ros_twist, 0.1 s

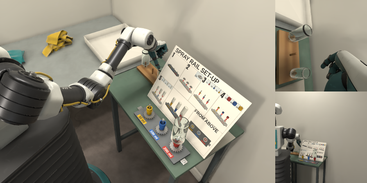R 659 -174 956, 15 -38 -91, 92 40 -1, 44, tips 15 6 124, 15 87 125, 7 43 75, -10 40 66, -21 40 59. Base. Camera -96 -582 1631, 56 40 -72, 58 -81 0

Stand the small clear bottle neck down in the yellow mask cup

twist: {linear: {x: 0.052, y: 0.001, z: -0.102}, angular: {x: 0.04, y: -0.02, z: 0.03}}
gripper: {position: 0.045}
thumb: {thumb_x: 0.000, thumb_y: 0.000, thumb_z: 0.000}
index: {index_x: 0.000, index_y: 0.000, index_z: 0.000}
middle: {middle_x: 0.000, middle_y: 0.000, middle_z: 0.000}
ring: {ring_x: 0.000, ring_y: 0.000, ring_z: 0.000}
little: {little_x: 0.000, little_y: 0.000, little_z: 0.000}
cmd_vel: {linear: {x: 0.000, y: 0.000}, angular: {z: 0.00}}
